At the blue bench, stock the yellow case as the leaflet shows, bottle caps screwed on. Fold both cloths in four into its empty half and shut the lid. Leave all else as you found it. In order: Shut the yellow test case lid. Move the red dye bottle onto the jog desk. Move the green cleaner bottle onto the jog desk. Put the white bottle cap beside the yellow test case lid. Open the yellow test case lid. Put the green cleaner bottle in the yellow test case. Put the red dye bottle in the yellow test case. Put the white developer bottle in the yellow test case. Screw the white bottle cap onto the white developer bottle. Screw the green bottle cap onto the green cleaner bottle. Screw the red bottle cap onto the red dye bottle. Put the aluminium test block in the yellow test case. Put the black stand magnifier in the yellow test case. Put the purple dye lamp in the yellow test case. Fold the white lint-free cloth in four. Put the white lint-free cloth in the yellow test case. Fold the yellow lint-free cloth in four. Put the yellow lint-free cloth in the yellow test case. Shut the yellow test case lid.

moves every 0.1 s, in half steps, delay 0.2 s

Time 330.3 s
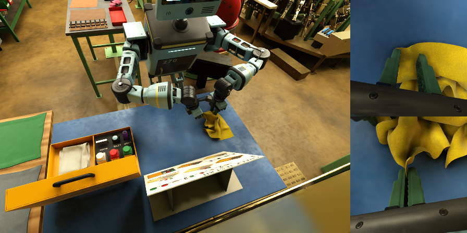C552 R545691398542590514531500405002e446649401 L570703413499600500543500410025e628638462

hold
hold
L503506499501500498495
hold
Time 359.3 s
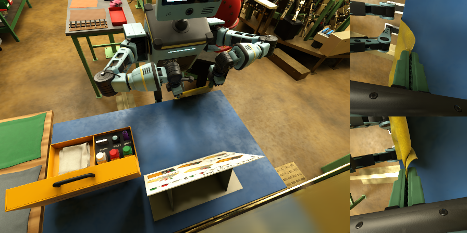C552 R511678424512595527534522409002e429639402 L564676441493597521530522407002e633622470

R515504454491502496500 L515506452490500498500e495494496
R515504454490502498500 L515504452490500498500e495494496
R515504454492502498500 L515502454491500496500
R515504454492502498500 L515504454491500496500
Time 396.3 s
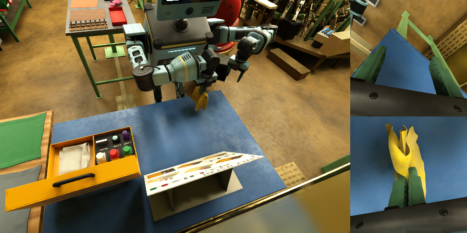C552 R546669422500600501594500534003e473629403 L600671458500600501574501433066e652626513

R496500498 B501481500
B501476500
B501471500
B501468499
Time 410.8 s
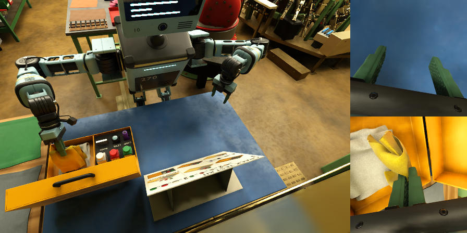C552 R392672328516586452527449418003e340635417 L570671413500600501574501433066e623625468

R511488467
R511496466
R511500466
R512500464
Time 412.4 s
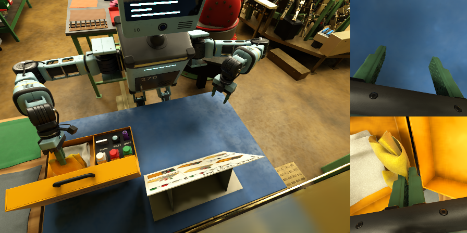C552 R394674322516586452526449418003e341635413 L570671413500600501574501433066e623625468

R489498533
R490500526
R493500519500500500500
R497500512
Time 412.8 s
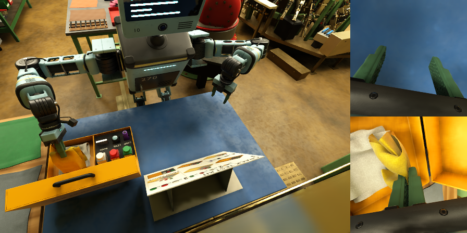C552 R392674329516585450526448419003e339636420 L570671413500600501574501433066e623625468

hold
hold
hold
hold
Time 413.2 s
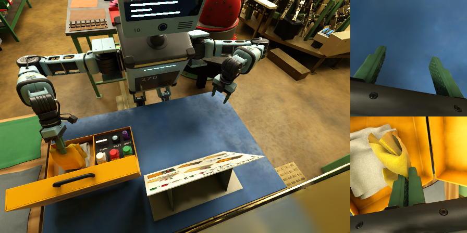C552 R391674331516585450526448419003e339636422 L570671413500600501574501433066e623625468

hold
hold
hold
R500496496505500503500
R502488492512500503500
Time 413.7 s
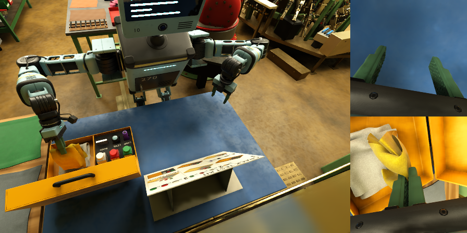C552 R391674331516585450526448419003e339636422 L570671413500600501574501433066e623625468

R503482488517500506500
R504478486521500507500
R506478483523500508500
R507482481523500508500
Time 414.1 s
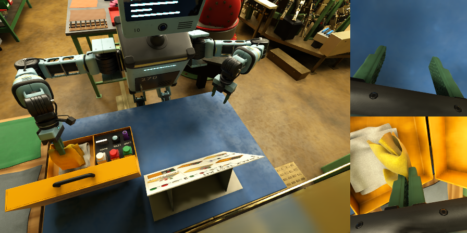C552 R392670329513591461528459413003e341635413 L570671413500600501574501433066e623625468

R508490477523500506500
R508496473523500508500
R510500469523500508500
R510500469521500507500
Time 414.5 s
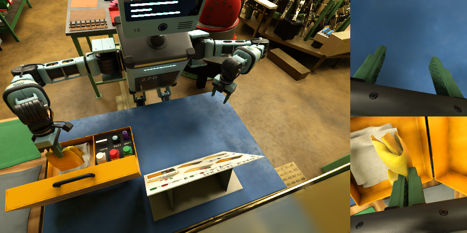C552 R393668324508597478530477408003e347633398 L570671413500600501574501433066e623625468

R510502469521500507500
R509502471521500507500e541486444
R509500476516500508500
R506498483511500505500
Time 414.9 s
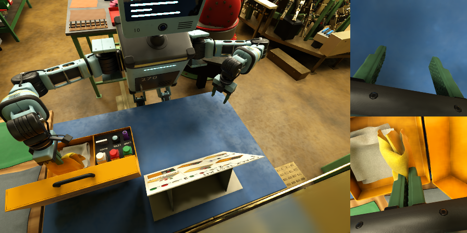C552 R395668317503600495531494405003e356631385 L570671413500600501574501433066e623625468

R502500492505500503500
hold
hold
hold
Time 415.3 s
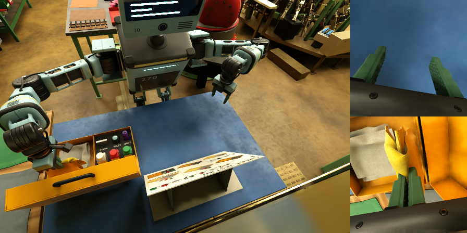C552 R396668315500600500531500405003e360630381 L570671413500600501574501433066e623625468

hold
hold
hold
hold
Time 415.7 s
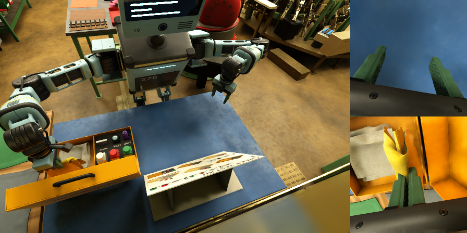C552 R396668315500600500531500405003e360630381 L570671413500600501574501433066e623625468

hold
hold
hold
hold
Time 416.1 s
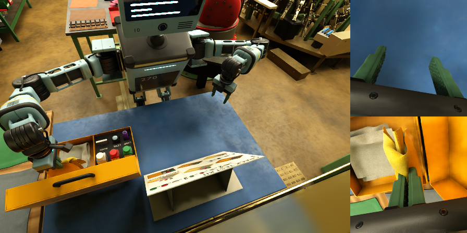C552 R396668315500600500531500405003e360630381 L570671413500600501574501433066e623625468

hold
R500498504500510500500
R498498510500520500500
R496496514500528500500
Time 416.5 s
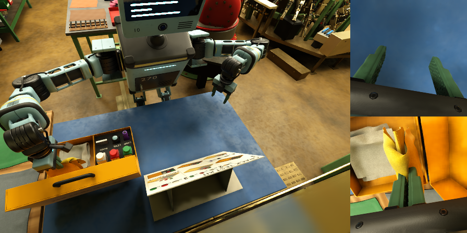C552 R396668315500600500529500404003e360630381 L570671413500600501574501433066e623625468

R495494515500534500500
R494494517500538500500
R494494517501538498500
R494494517501536498500
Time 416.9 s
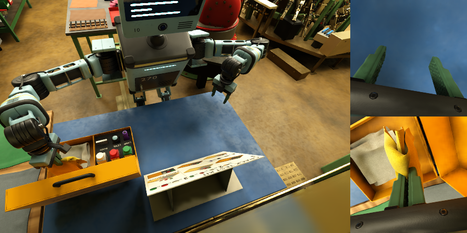C552 R395666319500600500504500400003e358631384 L570671413500600501574501433066e623625468

R494494517500536500500
R496494518500536500500
R497494516500536500500
R497496512500538500500
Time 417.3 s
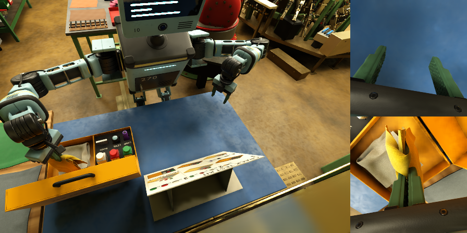C552 R394665323500600500476500403003e355631386 L570671413500600501574501433066e623625468

R496498509500538500500
R497498507500536500500
R497498505501536498500
R498498504501536498500
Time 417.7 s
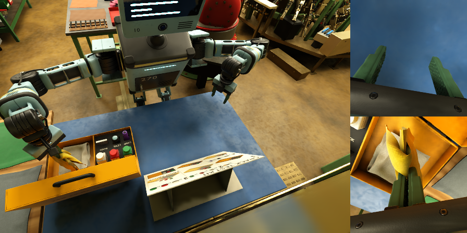C552 R393664325500600500450500414003e354631388 L570671413500600501574501433066e623625468

R498500504500536500500
R498500504500538500500
R498498504500538500500e497496503
R501498503500536500500
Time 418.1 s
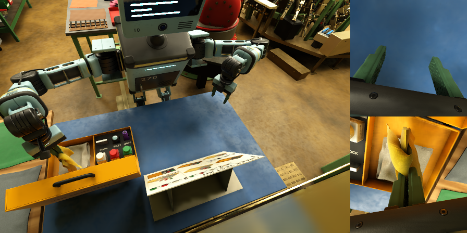C552 R393664326500600500427500431003e354631389 L570671413500600501574501433066e623625468

R501500503500536500500
R499502502500536500500
R499500502500536500500
R500498500500536500500
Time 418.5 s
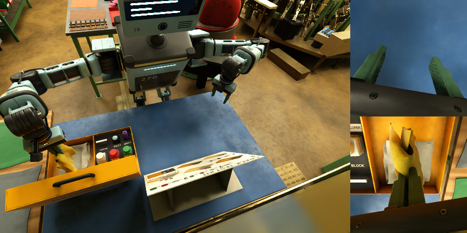C552 R393664326500600500410500457003e353631389 L570671413500600501574501433066e623625468

R500498500500538500500
R500500500500538500500
R501502498500536500500
R501502498500536500500
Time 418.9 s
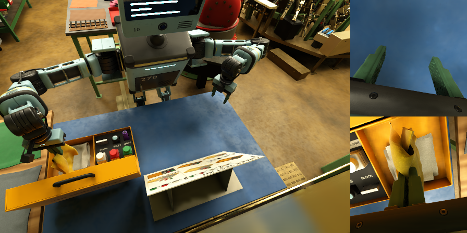C552 R393664326500600500402500482003e353631389 L570671413500600501574501433066e623625468

R501500498500536500500
R501500498500536500500e500492500 Le499500502
R502500496500536500500
R500500496498538499500
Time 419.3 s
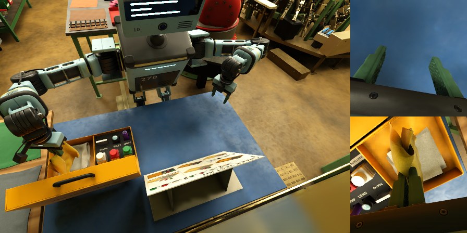C552 R393664326500600500400500509003e354631389 L570671413500600501574501433066e623625468

R502500496498538499500
R502502496500536500500
R503502495500536500500
R502502492500536500500
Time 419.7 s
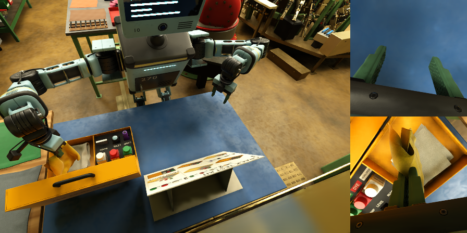C552 R393665325500600500408500540003e354631388 L570671413500600501574501433066e623625468

R502500492500536500500
R502502490500538500500
R504504486500538500500
R505504485500536500500
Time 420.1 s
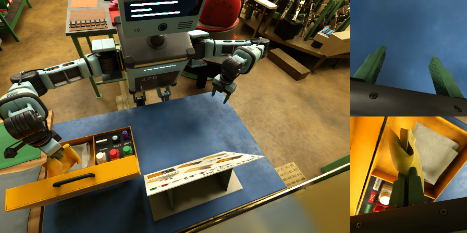C552 R394665323500600500424500565003e355631387 L570671413500600501574501433066e623625468

R505502485500536500500
R507504485498536499500
R507504485498536499500
R505504485500536500500
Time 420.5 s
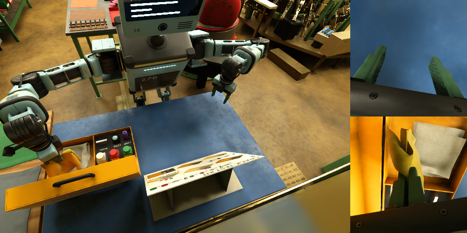C552 R395666320500600500442500581003e357631384 L570671413500600501574501433066e623625468

R505504485500536500500e507492490
R503502488500530500500
R502500492500520500500
R502502496500510500500
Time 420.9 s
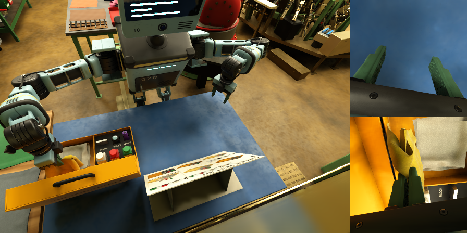C552 R396666317500600500465500594003e359630382 L570671413500600501574501433066e623624468

R501500498
hold
hold
hold
hold
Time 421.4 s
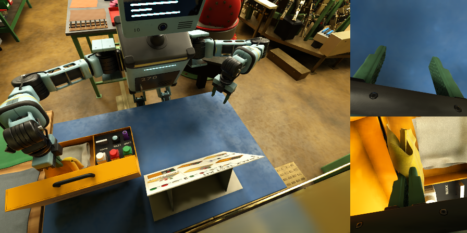C552 R396666316500600500469500595003e360630382 L570671413500600501574501433066e623625468

hold
R502510496
R502520492
R502530490
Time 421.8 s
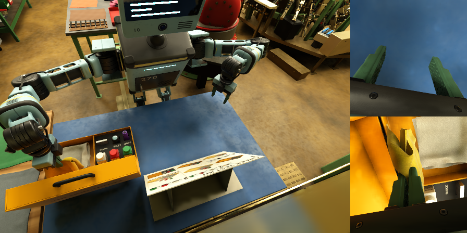C552 R396667316500600500469500595003e360630382 L570671413500600501574501433066e623624468

R503536493
R498534504
R495528515
R492516527
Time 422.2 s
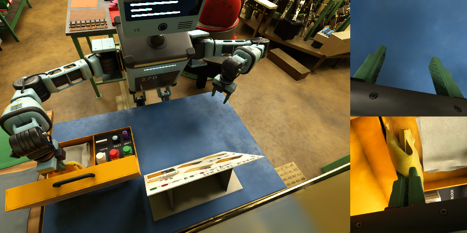C552 R396675315500600500469500595003e360632381 L570671413500600501574501433066e623625468

R488506536
R487500538499500497500
R487500538
R488500536496500498500
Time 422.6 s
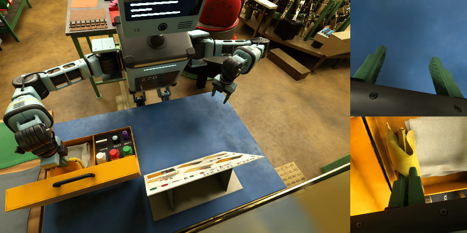C552 R394676323501600499469501595003e354633387 L570671413499600501574501433066e623625468

R490502537493500497500
R490504537489500495500
R489508534486500496500
R488512530483500494500
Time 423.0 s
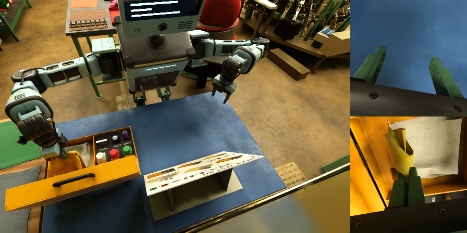C552 R392677330503600494469507595003e348634397 L570671413499600501574501433066e623625468

R489516528479500493500
R492520527477500492500
R493522525477500492500
R494522523477500492500
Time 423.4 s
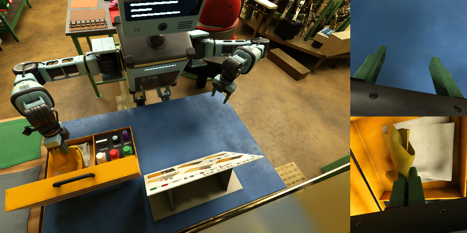C552 R389681337508597476470525592003e342635411 L570671413499600501574501433066e623625468

R493524521476500491500e483508569
R493526519476500491500e485514570
R495528520476500491500e491510568
R497530516477500492500
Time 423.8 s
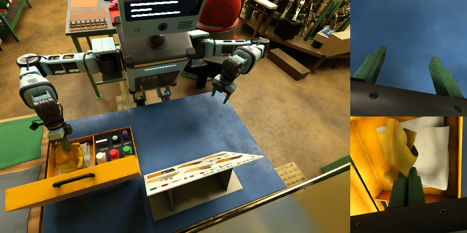C552 R388686341513591461472541587003e338637427 L570671413499600501574501433066e623624468

R496532514481500493500
R497526512485500495500
R498518508488500497500
R498508504
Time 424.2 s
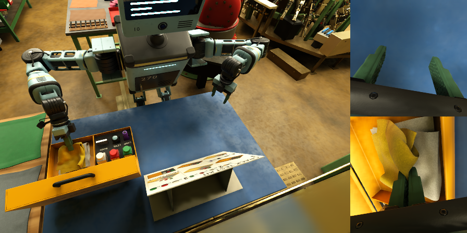C552 R387693344517583447475556579003e337637438 L570671413500600501574501433066e623624468

R499502502498498499500
hold
hold
R500496496500502500509
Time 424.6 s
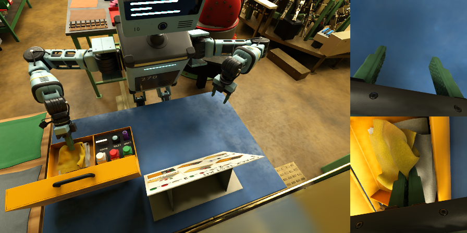C552 R387694345518582446474557578003e337637440 L570671413500600501574501433066e623624468

R502494490500502500521
R503494488500500500500
R504494491
R503494495
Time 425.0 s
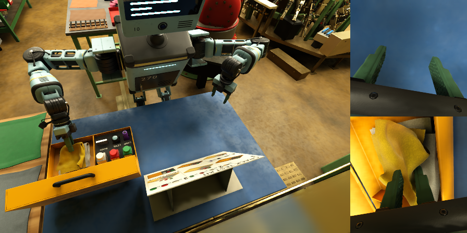C552 R387692343518582446475557578024e337637438 L570671413500600501574501433066e623624468

hold
R500500500
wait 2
R498490510
R493478519
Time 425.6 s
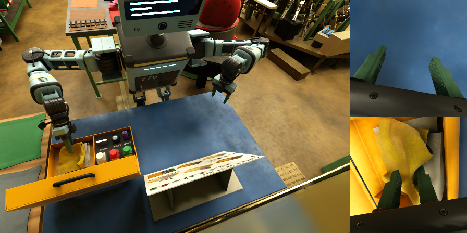C552 R387692342518582446475557578024e337637437 L570671413500600501574501433066e623624468

R490468526
R489460528502500501500
R492456527507500503500
R491456524515500505504
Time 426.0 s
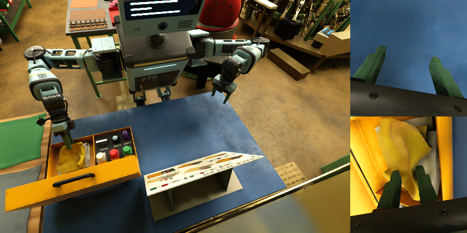C552 R386685348518582446475557578024e337637444 L570671413500600501574501433066e623624468

R489456515521498507500e499496478
R489460499524494509511e499498449
R489468482526490510500
R485474465525486512508
